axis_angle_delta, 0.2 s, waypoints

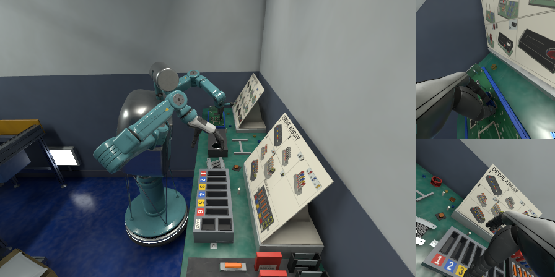R 339 -419 241, 0 0 -100, 94 -35 0, 96, tips 15 -12 123, 21 106 124, 4 106 125. L 548 260 35, 0 0 -100, -16 -99 0, 2, tips 15 -34 125, 16 -60 126, 7 -44 69. Base. Camera 237 -1116 701, 13 85 -52, 99 -17 -3

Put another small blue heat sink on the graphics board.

right position: 0.0 0.0 0.0; rotation: 0.99 -0.02 -0.14 0.2; thumb: 0.0 0.0 0.0; index: 0.0 0.0 0.0
left position: 0.0 0.0 -0.3; gripper: 0.0; thumb: 0.1 -0.5 -0.2; index: 0.1 0.5 -0.2; middle: 0.0 0.0 0.0
base: -0.1 0.0 0.0
